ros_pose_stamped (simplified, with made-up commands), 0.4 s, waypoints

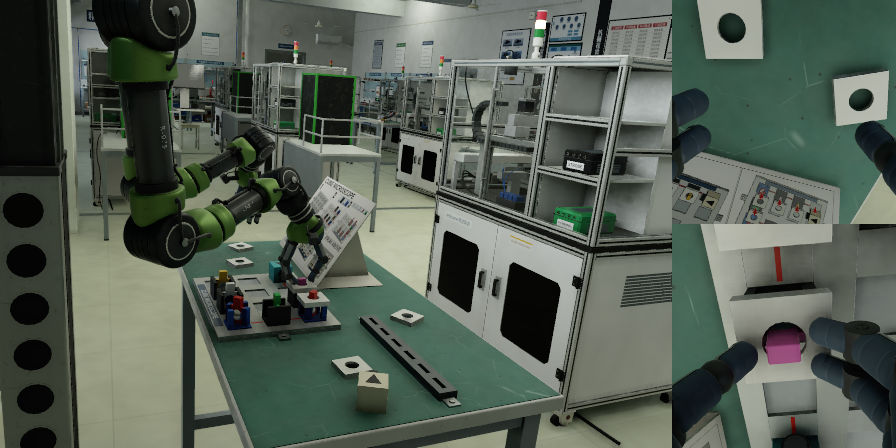R 449 -2 75, -2 -1 -100, -100 -1 2, 30, tips 0 -24 145, 12 23 147, -12 23 147. L 406 412 128, 0 0 -100, -17 98 0, 85, tips 0 51 146, 12 -51 146, -12 -51 147. Base. Camera 16 -1213 530, 38 89 -24, 93 -37 7
right_pose: {position: {x: 0.4487, y: -0.0017, z: 0.0747}, orientation: {x: 0.709, y: -0.705, z: -0.005, w: 0.008}}
right_gripper: {position: 0.0299}
right_thumb: {thumb_x: 0.0000, thumb_y: -0.0241, thumb_z: 0.1452}
right_index: {index_x: 0.0115, index_y: 0.0228, index_z: 0.1466}
right_middle: {middle_x: -0.0115, middle_y: 0.0230, middle_z: 0.1467}
left_pose: {position: {x: 0.4060, y: 0.4121, z: 0.1285}, orientation: {x: -0.087, y: 0.996, z: -0.001, w: 0.001}}
left_gripper: {position: 0.0847}
left_thumb: {thumb_x: 0.0000, thumb_y: 0.0512, thumb_z: 0.1456}
left_index: {index_x: 0.0115, index_y: -0.0506, index_z: 0.1464}
left_middle: {middle_x: -0.0115, middle_y: -0.0507, middle_z: 0.1466}
base: {forward: 0.0000, left: 0.0000, turn_left: 0.000}

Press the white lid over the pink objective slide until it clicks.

right_pose: {position: {x: 0.4488, y: -0.0024, z: 0.0575}, orientation: {x: 0.711, y: -0.703, z: -0.005, w: 0.004}}
right_gripper: {position: 0.0300}
right_thumb: {thumb_x: 0.0000, thumb_y: -0.0240, thumb_z: 0.1453}
right_index: {index_x: 0.0115, index_y: 0.0225, index_z: 0.1467}
right_middle: {middle_x: -0.0115, middle_y: 0.0234, middle_z: 0.1468}
left_pose: {position: {x: 0.4059, y: 0.4119, z: 0.1286}, orientation: {x: -0.087, y: 0.996, z: 0.000, w: 0.001}}
left_gripper: {position: 0.0846}
left_thumb: {thumb_x: 0.0000, thumb_y: 0.0514, thumb_z: 0.1456}
left_index: {index_x: 0.0115, index_y: -0.0500, index_z: 0.1470}
left_middle: {middle_x: -0.0115, middle_y: -0.0501, middle_z: 0.1470}
base: {forward: -0.0002, left: -0.0001, turn_left: 0.000}
